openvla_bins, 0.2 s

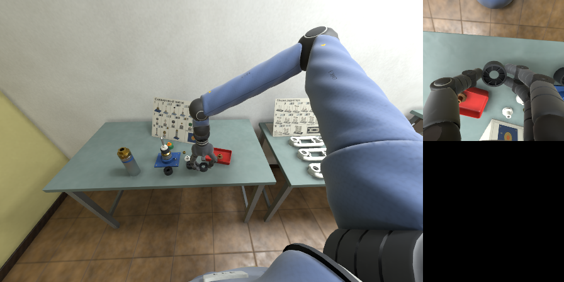R -45 141 803, 0 75 66, -100 3 -3, 43, tips 0 -34 176, 15 32 178, -15 32 178. Base. Head -16 41. Camera 707, 0 -75 -66

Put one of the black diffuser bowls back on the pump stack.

112 101 114 128 128 128 47 128 128 128 128 128 128 128 128 128 128 128 128 128 128
